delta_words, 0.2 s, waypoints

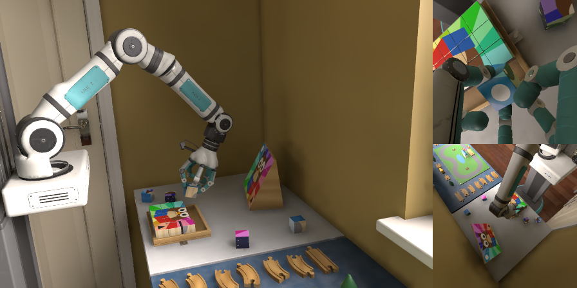R -113 529 1349, -43 89 -12, 86 45 23, 37, tips 0 -32 146, 26 -8 108, 14 19 147, -13 19 147, -25 -8 108. Base. Camera 631, -2 27 96, 100 6 0

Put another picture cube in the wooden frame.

R left 1 away 1 tipaway 0 close 15t500515493i500500500m500488496r500488496l500500500 B500500500
